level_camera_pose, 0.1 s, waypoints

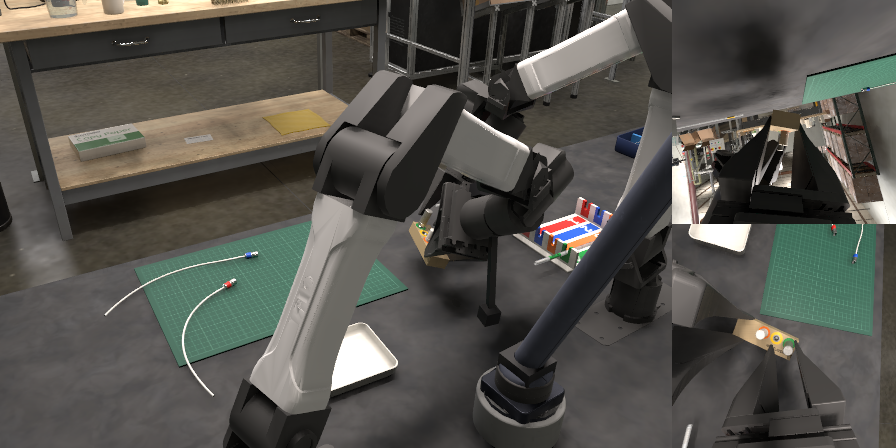R 145 491 866, -55 80 -25, -70 -28 66, 27. L 150 524 801, -39 56 73, -91 -36 -21, 31. Camera 581, 0 51 86, 100 1 0
R536623467445580475430472566027 L538631450461556573409464479031

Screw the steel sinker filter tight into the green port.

R535622468464588468407462501027 L538631450461555573409465478022
